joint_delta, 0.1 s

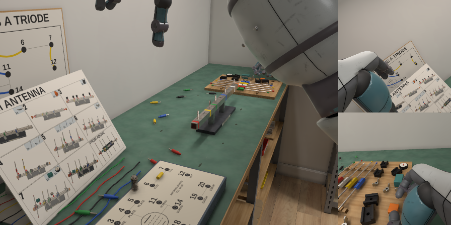R joints 37 63 -9 44 119 -71 -38, 591 -771 34, 2 62 -79, 100 -2 1, 19, tips 24 31 133, 26 86 135, 8 55 93. L joints 34 58 28 114 69 -78 1, 625 548 452, 42 -7 -91, -89 16 -42, 119, tips 21 14 152, 30 -130 154, 6 -130 154. Torso joints 508. Base. Camera 286 1056 498, 42 -83 -37, -89 -45 0

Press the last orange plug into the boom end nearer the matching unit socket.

R494490502502498510496501t500500500i500500500m500500499 Lt500500500 B500500500
